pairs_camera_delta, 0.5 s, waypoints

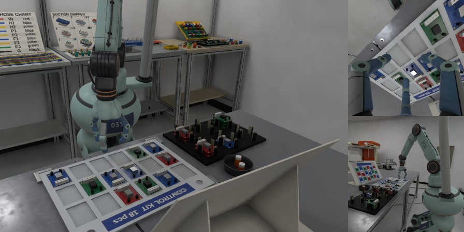R -211 82 904, -5 92 39, 85 24 -46, 73, tips 0 -45 147, 38 22 147, -39 22 147. Base. Camera 528, 5 -91 -40

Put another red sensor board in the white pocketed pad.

position x=+144 y=-46 z=+124 rotation rx=+1.7 ry=-22.5 rz=-9.8 grip=+1 thumb thumb_x=+0 thumb_y=+0 thumb_z=+0 index index_x=+0 index_y=+0 index_z=+0 middle middle_x=-1 middle_y=+1 middle_z=+0 | base forward=+0 left=+0 turn_left=+0.0
